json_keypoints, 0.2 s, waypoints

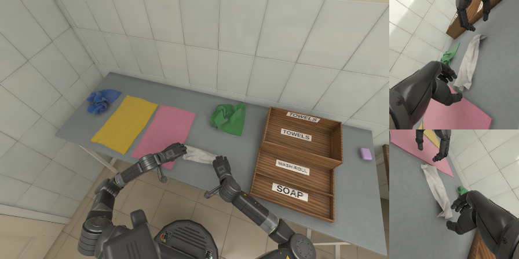R 496 -107 65, 40 -2 -92, 70 66 29, 34, tips 15 23 124, 21 71 125, 4 72 125, -13 72 122, -28 74 109. L 496 126 63, 41 2 -91, -69 67 -29, 41, tips 15 -19 125, 21 -75 125, 4 -75 126, -13 -76 122, -28 -77 110. Base. Camera 140 -170 1010, 48 24 -84, 35 -94 -7
{"right": {"points": [447.9, -104.7, 174.7, 477.3, -125.0, 57.0, 514.8, -89.5, 72.6], "thumb": [15.1, 22.5, 124.3], "index": [20.8, 71.4, 125.3], "middle": [3.6, 71.6, 125.2], "ring": [-12.6, 72.0, 121.8], "little": [-27.8, 74.1, 109.4]}, "left": {"points": [447.5, 123.4, 173.0, 475.5, 146.1, 54.6, 517.2, 105.6, 72.3], "thumb": [14.8, -19.0, 124.6], "index": [21.2, -74.7, 125.4], "middle": [3.9, -74.8, 125.6], "ring": [-12.6, -75.5, 122.0], "little": [-27.9, -77.4, 109.6]}, "base": [0.0, 0.0, 0.000]}

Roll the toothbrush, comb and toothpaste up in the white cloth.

{"right": {"points": [462.0, -109.0, 187.7, 475.3, -129.3, 66.0, 524.3, -92.4, 81.7], "thumb": [15.1, 18.3, 124.3], "index": [20.8, 75.6, 125.3], "middle": [3.6, 75.9, 125.2], "ring": [-12.6, 76.2, 121.8], "little": [-27.8, 78.2, 109.3]}, "left": {"points": [461.7, 128.7, 185.5, 473.3, 150.8, 63.2, 525.9, 110.5, 80.0], "thumb": [14.8, -15.7, 124.6], "index": [21.2, -78.0, 125.4], "middle": [3.9, -78.0, 125.6], "ring": [-12.6, -78.8, 122.0], "little": [-27.9, -80.5, 109.6]}, "base": [0.0, -0.1, 0.000]}
